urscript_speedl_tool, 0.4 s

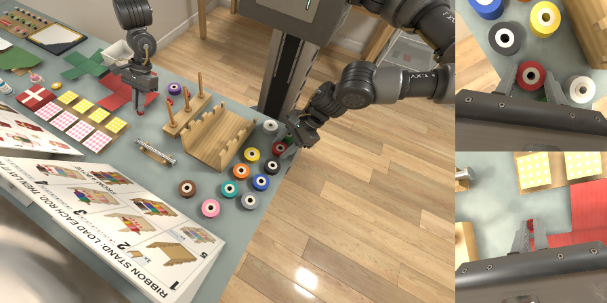R -286 588 548, -21 89 -40, -88 0 47, 11. L 188 596 394, -44 89 -14, -29 0 96, 47. Camera 1437, 3 84 53, 100 -3 0

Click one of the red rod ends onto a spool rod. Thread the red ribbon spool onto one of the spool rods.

speedl(in_tool([0.020, 0.001, -0.052, 0.02, -0.03, -0.04]), a=5) # right
rq_move(255) # right
speedl(in_tool([0.030, 0.011, -0.043, 0.00, 0.00, 0.00]), a=5) # left
rq_move(167) # left
